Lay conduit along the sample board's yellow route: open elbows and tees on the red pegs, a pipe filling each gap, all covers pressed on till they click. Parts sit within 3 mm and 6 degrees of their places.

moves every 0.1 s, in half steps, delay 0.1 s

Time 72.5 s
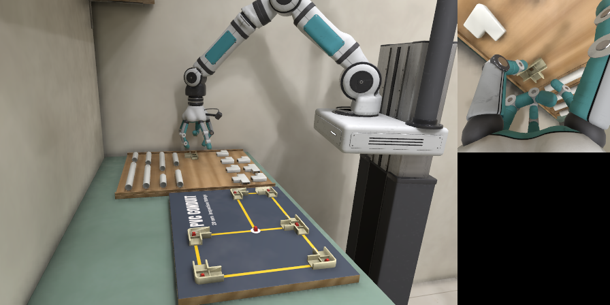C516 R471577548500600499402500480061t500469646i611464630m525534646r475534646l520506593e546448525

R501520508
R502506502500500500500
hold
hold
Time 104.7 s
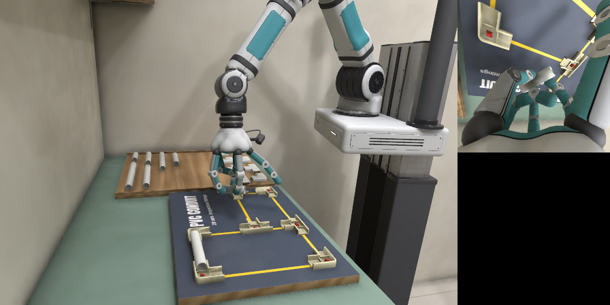C516 R507574432504598479474481405028t500492646i611464630m517523646r484523646l520506593e562438481

R594500422485446509500
R579508433485454509500
R560518448487466507500
R538530469494478506500
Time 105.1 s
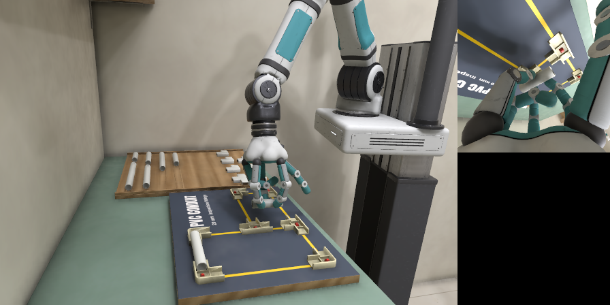C516 R525576415506596472512471405028t500492646i611464630m517523646r484523646l520506593e570436476

R519534485496488502500
R508522497
hold
hold
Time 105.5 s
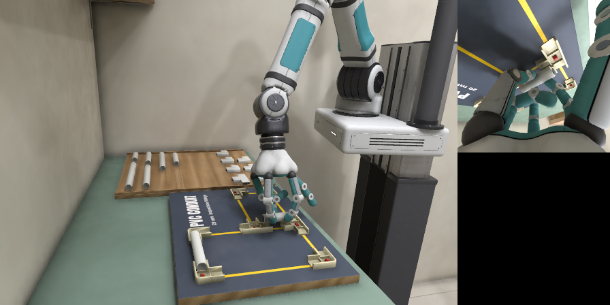C516 R529582412507595470520469407028t500492646i611464630m517523646r484523646l520506593e568439471

R500504500497500508500
R498510500497500514500
R502510502497502510500
R502506502
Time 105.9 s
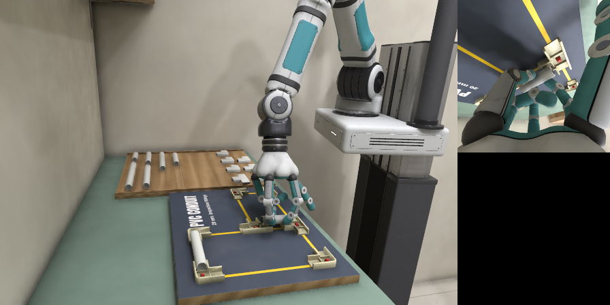C516 R529583412501595469522469407028t500492646i611464630m517523646r484523646l520506593e569439471

R506504502500500500500
R508502503
R506500504500500498500
R502500502500500496500
